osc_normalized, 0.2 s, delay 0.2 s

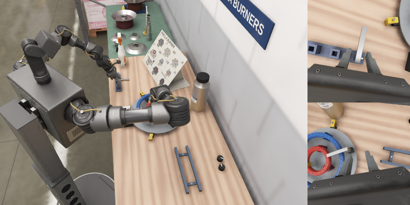R 520 -388 1069, 48 -14 -87, -28 -96 0, 36. L 626 193 978, 35 -28 -89, -63 -78 0, 40. Base. Camera -252 -913 2138, 53 46 -71, 65 -76 -1

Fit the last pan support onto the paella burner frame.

[0.000, 0.000, 0.000, 0.000, 0.000, 0.000, 0.35, 0.000, 0.000, 0.000, 0.000, 0.000, 0.000, 1.00, 0.000, 0.000, 0.000]
